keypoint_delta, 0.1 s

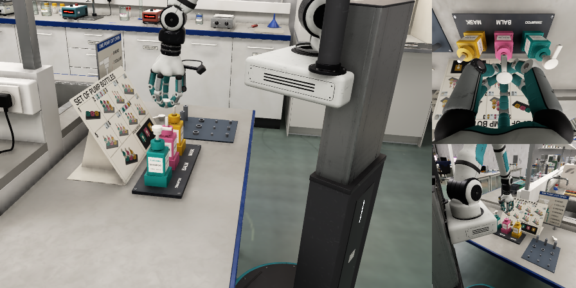R -140 403 1185, -10 99 1, -87 -8 -48, 24, tips 0 -19 145, 19 -6 145, 12 16 146, -12 16 146, -18 -6 146. Base. Camera 633, 2 42 91, 100 -4 0

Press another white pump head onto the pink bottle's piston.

R500500501489499492514502506t500526482i464512470m475469468r525470468l536512470 B500500500
